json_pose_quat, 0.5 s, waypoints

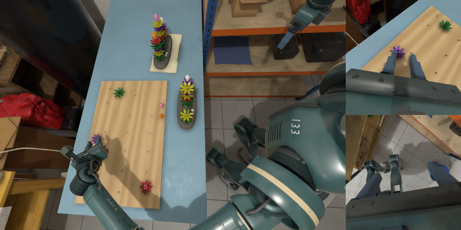R 307 -282 200, 0 0 -100, 0 -100 0, 110. L 568 539 73, 73 -20 -65, -26 -97 0, 30. Base. Camera 234 335 681, 30 -17 -94, -68 -73 -9
{"right": {"position": [0.307, -0.282, 0.200], "rotation": [0.000, -1.000, 0.001, 0.000], "gripper": 0.110}, "left": {"position": [0.568, 0.539, 0.073], "rotation": [0.056, 0.901, -0.116, 0.415], "gripper": 0.030}, "base": [0.000, 0.000, 0.000]}

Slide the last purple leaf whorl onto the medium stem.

{"right": {"position": [0.307, -0.282, 0.201]}, "left": {"position": [0.576, 0.551, 0.071], "rotation": [0.038, 0.904, -0.079, 0.419]}}
